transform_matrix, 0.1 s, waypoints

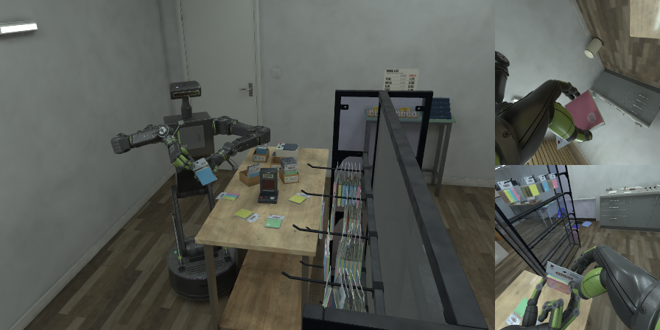R 621 -65 372, 30 65 -70, 91 -41 1, 20, tips 15 29 124, 24 63 125, 6 64 125, -10 40 66, -21 39 59. L 629 -6 310, 91 -41 -2, 37 83 41, 76, tips 15 1 124, 24 -89 125, 6 -92 125, -10 -43 56, -22 -42 51. Base. Camera 2290 -245 1091, -88 24 -40, 28 96 -4
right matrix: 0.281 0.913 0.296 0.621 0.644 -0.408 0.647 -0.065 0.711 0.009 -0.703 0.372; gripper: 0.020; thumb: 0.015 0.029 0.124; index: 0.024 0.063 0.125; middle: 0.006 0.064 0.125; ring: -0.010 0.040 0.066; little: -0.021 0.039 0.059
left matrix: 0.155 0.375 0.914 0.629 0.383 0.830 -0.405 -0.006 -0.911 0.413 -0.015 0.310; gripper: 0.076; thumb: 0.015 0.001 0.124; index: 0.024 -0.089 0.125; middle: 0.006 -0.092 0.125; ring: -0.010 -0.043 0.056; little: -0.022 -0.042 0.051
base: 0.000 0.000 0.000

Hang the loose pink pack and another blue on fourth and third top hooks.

right matrix: 0.280 0.917 0.285 0.621 0.646 -0.400 0.650 -0.063 0.710 0.002 -0.704 0.371; gripper: 0.007; thumb: 0.015 0.035 0.124; index: 0.024 0.056 0.125; middle: 0.006 0.056 0.125; ring: -0.010 0.039 0.066; little: -0.021 0.039 0.058
left matrix: 0.156 0.375 0.914 0.629 0.384 0.830 -0.405 -0.006 -0.910 0.414 -0.015 0.310; gripper: 0.062; thumb: 0.017 -0.021 0.124; index: 0.023 -0.070 0.124; middle: 0.006 -0.090 0.125; little: -0.021 -0.041 0.052
